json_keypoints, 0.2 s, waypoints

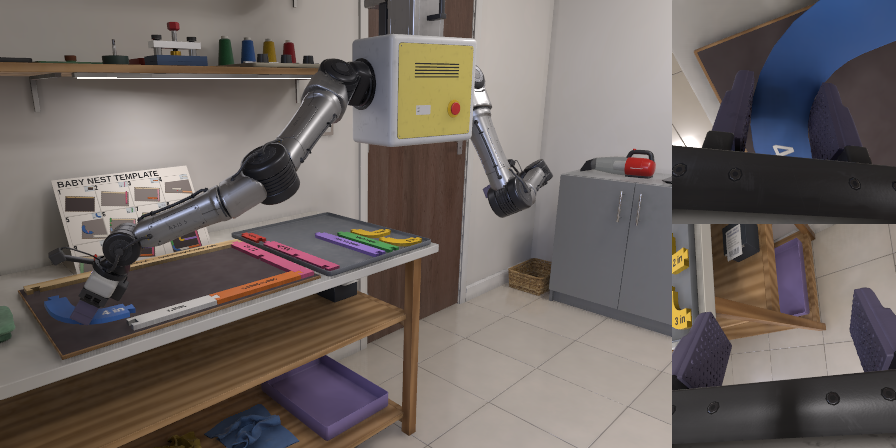R 107 -496 129, 74 38 -55, 14 -90 -42, 94. L 19 878 73, 28 50 -82, 92 -39 8, 44. Base. Camera -1086 964 513, 81 -53 -26, -55 -84 -1
{"right": {"points": [17.7, -540.9, 195.5, 98.7, -444.7, 152.8, 114.8, -547.0, 105.0]}, "left": {"points": [-15.6, 818.4, 171.6, 48.0, 865.5, 75.9, -11.0, 890.4, 70.5]}, "base": [0.0, 0.0, 0.000]}

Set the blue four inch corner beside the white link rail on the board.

{"right": {"points": [17.8, -541.0, 195.4, 98.8, -444.8, 152.6, 114.8, -547.1, 104.9]}, "left": {"points": [-14.4, 819.3, 161.7, 45.0, 868.2, 65.6, -5.4, 889.5, 61.0]}, "base": [0.0, -0.1, 0.000]}
